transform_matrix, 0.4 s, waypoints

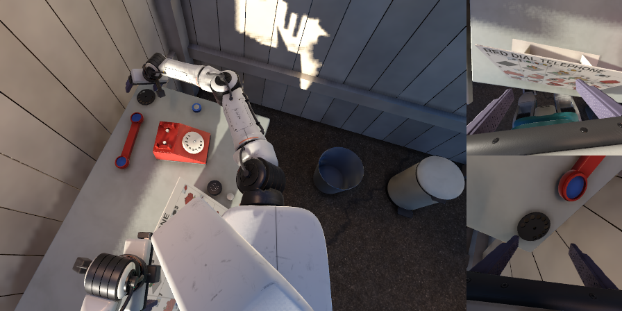R 521 -731 72, 51 -19 -84, 83 38 42, 103. L 303 -32 317, 0 0 -100, 0 -100 0, 128. Base. Camera 101 -59 1058, 2 -36 -93, -100 -3 -1
right matrix: -0.233 0.827 0.512 0.521 0.906 0.376 -0.195 -0.731 -0.353 0.418 -0.837 0.072; gripper: 0.103
left matrix: 1.000 0.000 -0.001 0.303 0.000 -1.000 -0.001 -0.032 -0.001 0.001 -1.000 0.317; gripper: 0.128
base: 0.000 0.000 0.000

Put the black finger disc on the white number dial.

right matrix: -0.630 0.583 0.513 0.521 0.574 0.795 -0.198 -0.731 -0.523 0.170 -0.835 0.074
left matrix: 1.000 0.001 -0.001 0.302 0.001 -1.000 -0.001 -0.032 -0.001 0.001 -1.000 0.317
